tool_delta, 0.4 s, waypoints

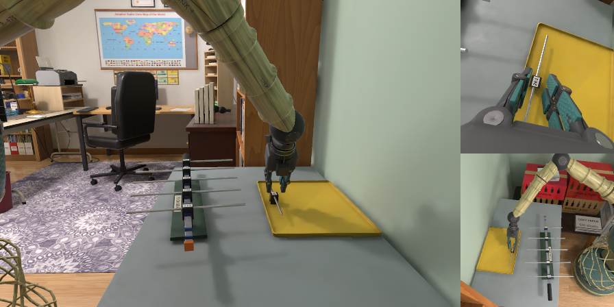R 138 306 830, 0 84 54, 100 -1 2, 30. Camera 383, 0 25 97, 100 0 0

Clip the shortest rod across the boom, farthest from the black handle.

R500498528
